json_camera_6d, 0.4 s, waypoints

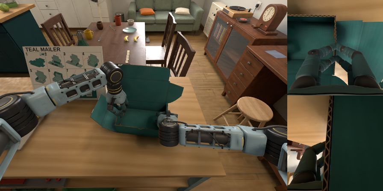R 114 108 652, 14 -8 99, -99 -9 13, 7, tips 18 -10 129, 19 13 128, -19 14 129, -19 -10 130. L -120 75 641, 0 72 69, -99 -9 9, 0, tips 18 6 130, 19 -2 129, -19 -4 128, -19 5 130. Base. Head 0 47. Camera 594, 0 -68 -73
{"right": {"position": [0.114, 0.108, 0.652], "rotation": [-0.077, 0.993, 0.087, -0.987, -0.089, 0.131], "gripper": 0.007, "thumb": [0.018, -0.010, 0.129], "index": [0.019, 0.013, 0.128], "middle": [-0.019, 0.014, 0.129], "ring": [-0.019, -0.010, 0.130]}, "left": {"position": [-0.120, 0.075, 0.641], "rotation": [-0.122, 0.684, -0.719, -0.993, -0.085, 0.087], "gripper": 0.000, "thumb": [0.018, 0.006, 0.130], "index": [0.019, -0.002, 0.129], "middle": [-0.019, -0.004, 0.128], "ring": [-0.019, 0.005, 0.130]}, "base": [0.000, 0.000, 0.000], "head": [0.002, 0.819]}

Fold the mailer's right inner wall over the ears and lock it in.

{"right": {"position": [0.116, 0.109, 0.655], "rotation": [-0.075, 0.989, 0.125, -0.982, -0.095, 0.165], "gripper": 0.025, "thumb": [0.018, -0.025, 0.130], "index": [0.019, 0.018, 0.129], "middle": [-0.019, 0.024, 0.131], "ring": [-0.019, -0.024, 0.131]}, "left": {"position": [-0.121, 0.083, 0.650], "rotation": [-0.118, 0.678, -0.726, -0.993, -0.087, 0.080], "gripper": 0.000, "thumb": [0.019, 0.003, 0.129], "index": [0.019, 0.001, 0.127], "middle": [-0.019, -0.001, 0.127], "ring": [-0.019, -0.002, 0.128]}, "base": [0.000, 0.000, 0.001], "head": [0.001, 0.819]}
